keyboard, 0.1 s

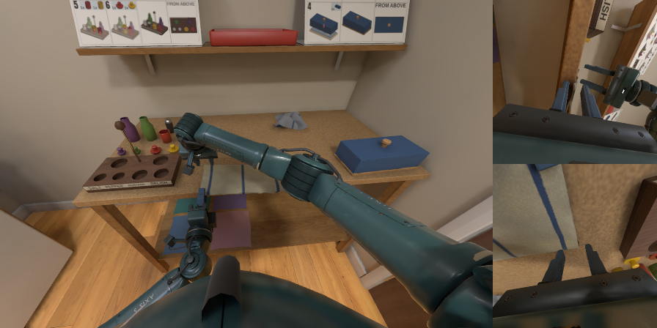R -153 396 460, -5 90 42, -100 -1 -9, 39. L -144 435 339, -13 0 99, 1 -100 0, 23. Base. Head -6 41. Camera 476, 0 66 75, 100 0 0

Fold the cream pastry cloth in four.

L> a2 w2 x2
